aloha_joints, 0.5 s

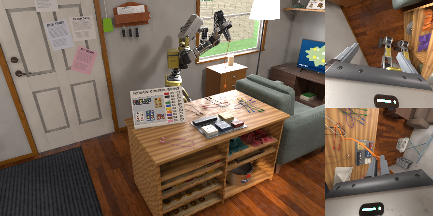R joints 117 -11 42 81 -97 -110 -133, 366 -454 603, 32 -50 -81, 67 -48 56, 10. L joints -3 116 30 128 -54 93 -133, 283 288 349, 0 0 -100, 0 -100 0, 110. Torso joints 361. Base. Camera -98 -2383 990, -4 89 -45, 100 2 -5
[-0.054, 2.016, 0.525, 2.239, -0.941, 1.621, -2.323, 1.00, 2.037, -0.193, 0.732, 1.421, -1.699, -1.927, -2.328, 0.09, 0.361, 0.000, 0.000, 0.000]

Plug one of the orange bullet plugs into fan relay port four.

[-0.055, 2.016, 0.525, 2.239, -0.941, 1.621, -2.323, 1.00, 2.037, -0.193, 0.732, 1.421, -1.699, -1.927, -2.328, 0.00, 0.361, 0.000, 0.000, 0.000]
